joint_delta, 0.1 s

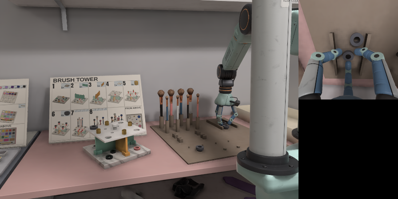R joints 11 62 65 1 49 -79, 622 -121 25, 0 0 -100, 39 92 0, 36, tips 0 -26 146, 23 13 146, -23 13 147. Torso joints 313. Base. Camera -365 461 369, 96 -20 -20, -21 -98 -2

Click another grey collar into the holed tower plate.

R500500500500500500491t500504500i496498500m505497500 B500500500
